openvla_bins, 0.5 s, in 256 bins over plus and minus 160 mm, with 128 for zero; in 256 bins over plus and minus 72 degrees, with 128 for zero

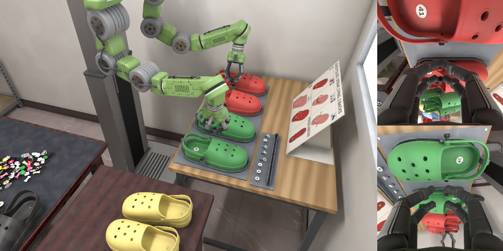R 109 4 1122, 10 51 86, -93 -26 26, 18, tips 18 -17 146, 18 17 146, -18 18 147, -18 -18 147. L 234 -248 1471, -10 90 42, 95 22 -24, 0, tips 18 7 146, 18 -5 146, -18 -11 147, -18 14 147. Base. Camera 898, -3 -75 -66

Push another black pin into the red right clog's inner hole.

128 128 128 128 128 128 37 128 128 128 128 128 128 128 128 128 128 128 128 130 137 137 128 128 128 0 128 128 128 128 128 128 128 128 128 128 128 128 128 128 128
